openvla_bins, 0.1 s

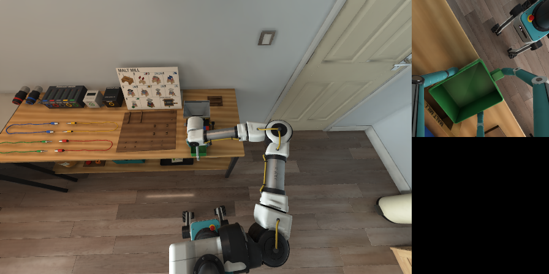R -47 88 1017, 2 49 87, -86 46 -24, 109, tips 0 -62 199, 51 30 200, -54 31 199. Base. Camera 978, 0 -47 -88

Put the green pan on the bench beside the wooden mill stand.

128 128 128 128 128 128 137 128 128 128 128 128 128 128 128 128 128 128 128
